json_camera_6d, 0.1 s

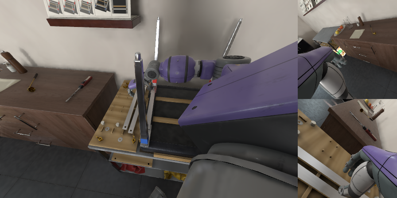R -78 -25 630, 3 57 82, -98 -13 13, 32, tips 15 23 125, 24 70 125, 6 70 125, -10 40 66. L -518 85 -167, 0 71 71, 77 46 -46, 96, tips 15 12 123, 21 -106 124, 4 -106 125, -13 -107 122. Base. Head -50 45. Camera 522, 0 -71 -71
{"right": {"position": [-0.078, -0.025, 0.630], "rotation": [-0.179, 0.810, -0.559, -0.983, -0.129, 0.127], "gripper": 0.032, "thumb": [0.015, 0.023, 0.125], "index": [0.024, 0.070, 0.125], "middle": [0.006, 0.070, 0.125], "ring": [-0.010, 0.040, 0.066]}, "left": {"position": [-0.518, 0.085, -0.167], "rotation": [0.644, -0.542, 0.540, 0.765, 0.455, -0.456], "gripper": 0.096, "thumb": [0.015, 0.012, 0.123], "index": [0.021, -0.106, 0.124], "middle": [0.004, -0.106, 0.125], "ring": [-0.013, -0.107, 0.122]}, "base": [0.000, 0.000, 0.000], "head": [-0.872, 0.787]}

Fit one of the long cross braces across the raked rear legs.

{"right": {"position": [-0.081, -0.023, 0.633], "rotation": [-0.174, 0.810, -0.560, -0.984, -0.126, 0.124], "gripper": 0.032, "thumb": [0.015, 0.023, 0.125], "index": [0.024, 0.071, 0.125], "middle": [0.006, 0.070, 0.125], "ring": [-0.010, 0.040, 0.066]}, "left": {"position": [-0.518, 0.085, -0.167], "rotation": [0.644, -0.542, 0.540, 0.765, 0.455, -0.456], "gripper": 0.096, "thumb": [0.015, 0.012, 0.123], "index": [0.021, -0.106, 0.124], "middle": [0.004, -0.106, 0.125], "ring": [-0.013, -0.107, 0.122]}, "base": [0.000, 0.000, 0.000], "head": [-0.871, 0.787]}
